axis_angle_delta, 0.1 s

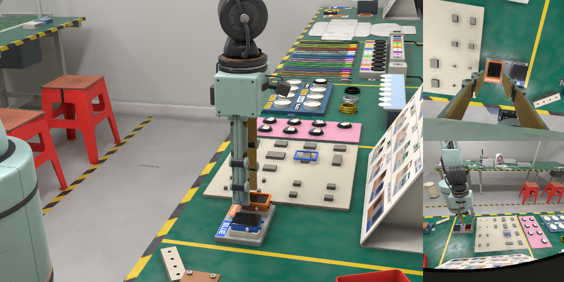R 206 -509 866, 0 0 -100, -100 0 0, 56. Camera -788 -753 1371, 89 28 -37, 28 -96 -4

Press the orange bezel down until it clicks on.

position: 0.0 -1.9 0.3
